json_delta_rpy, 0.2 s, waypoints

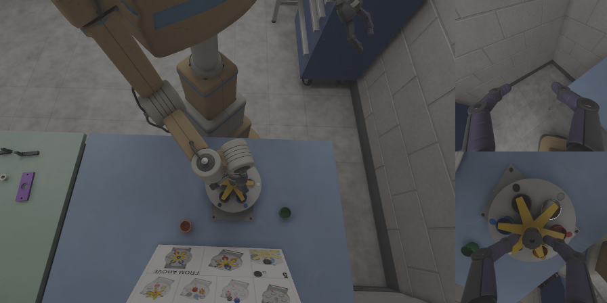R 401 -229 901, 0 0 -100, -99 13 0, 40, tips 0 -29 146, 0 28 147. L 383 358 1089, 77 16 -61, 21 -98 1, 69, tips 0 43 146, 0 -42 147. Base. Camera 510 -361 1630, -26 24 -94, 68 73 0

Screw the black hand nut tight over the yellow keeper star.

{"right": {"position": {"x": -0.6, "y": -0.6, "z": 0.5}, "thumb": {"thumb_x": 0.0, "thumb_y": 0.3, "thumb_z": -0.1}, "index": {"index_x": 0.0, "index_y": 0.1, "index_z": -0.1}}, "left": {"position": {"x": -0.2, "y": 0.1, "z": 0.1}, "thumb": {"thumb_x": 0.0, "thumb_y": 0.7, "thumb_z": -0.2}, "index": {"index_x": 0.0, "index_y": -0.3, "index_z": 0.0}}}
